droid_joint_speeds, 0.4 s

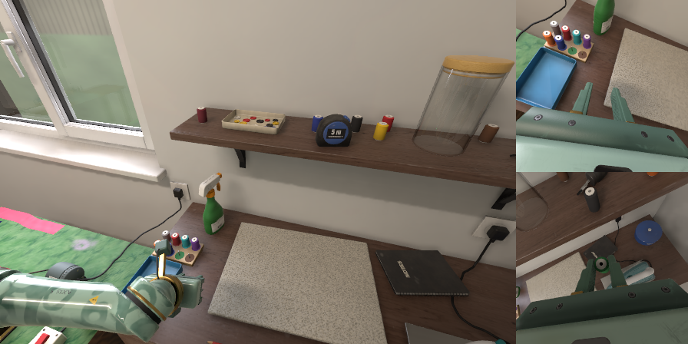R joints 56 41 -17 122 146 164 -32, 499 -328 1246, 65 -14 -75, -21 -98 0, 24. L joints 34 65 -74 136 31 -94 -61, 377 282 946, 66 14 -74, 21 -98 -1, 34. Torso joints 420. Base. Head 18 34. Camera 124 27 1476, 79 26 -56, 31 -95 0

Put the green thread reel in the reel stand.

[-0.38, -0.18, 0.10, 0.29, -0.02, -0.12, 0.02, 0.84, 0.00, 0.00, 0.00, 0.00, 0.00, 0.00, 0.00, 0.69, 0.000, 0.000, 0.000, 0.000, 0.00, 0.00]
